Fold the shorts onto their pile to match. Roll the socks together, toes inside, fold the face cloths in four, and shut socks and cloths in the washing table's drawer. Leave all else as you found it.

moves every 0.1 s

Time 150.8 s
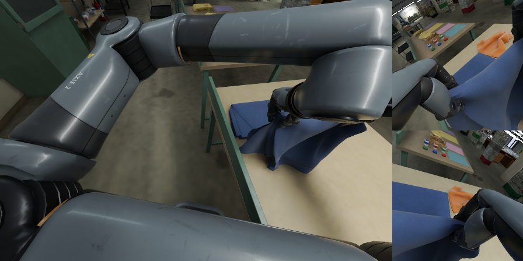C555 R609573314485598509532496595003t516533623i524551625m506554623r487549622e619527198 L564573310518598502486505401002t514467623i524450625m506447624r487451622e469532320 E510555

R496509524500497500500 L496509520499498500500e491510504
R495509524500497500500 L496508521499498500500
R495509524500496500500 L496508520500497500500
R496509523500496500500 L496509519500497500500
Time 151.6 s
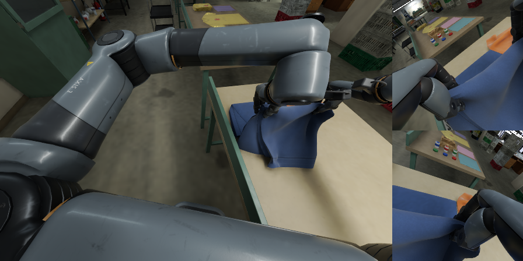C555 R606582333484598507522497597003t516533623i524551625m506554623r487549622e626525221 L561582327518598502492503400002t514467623i524450625m506447624r487451622e464537322 E510555

R497511516499498500500 L497511515499499500500
R497511516499498500500 L496511515499499500500
R497511516500498500500 L497511515499499500500
R497511515500498500500 L497512514
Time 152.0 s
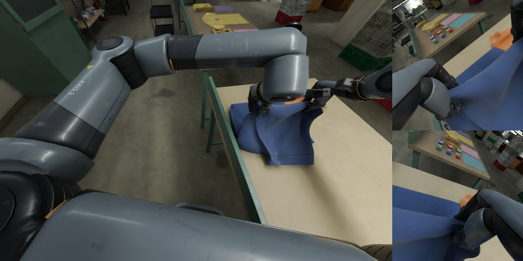C555 R605587340484599505519498598003t516533623i524551625m506554623r487549622e628526230 L560587333517599500493501400002t514467623i524450625m506447624r487451622e461540323 E510555

R497511515500498500500 L497511514500499500500
R497511514500498501500 L497511513500499500500
R497511513e499499517 L497511513499499499500
R498510513500499500500e499499516 L497511513499499500500
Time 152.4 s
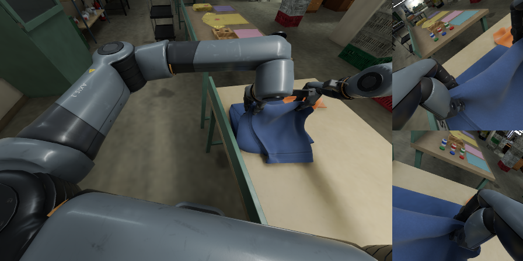C555 R603592347483598504517499599003t516533623i524551625m506554623r487549622e628526237 L559592339518598500495501400002t514467623i524450625m506447624r487451622e459543323 E510555

R497509513500498499500 L497510512500499500500
R498511511499498500500 L498510511500499500500
R498509510 L498509510
R499505506500499500500 L499505506500499500500
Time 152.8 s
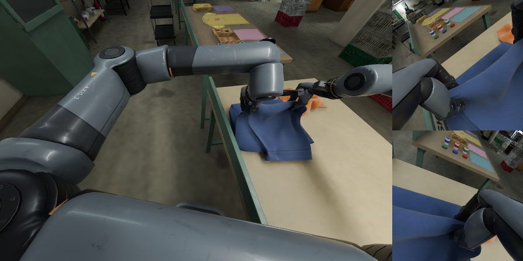C555 R603597352483598502515500599003t516533623i524551625m506554623r487549622e627528244 L558597344517599499496500400002t514467623i524450625m506447624r487451622e459545324 E510555

hold
hold
hold
hold
